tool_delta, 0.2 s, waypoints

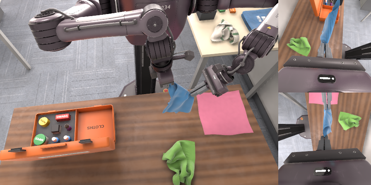R 92 602 390, 20 98 3, 15 0 -99, 2. L 212 671 389, -70 70 -14, -20 0 98, 3. Base. Camera 939, -1 86 51, 100 2 0

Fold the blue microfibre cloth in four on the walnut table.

R499500500501501499499 L500500499500499499502 B500500500
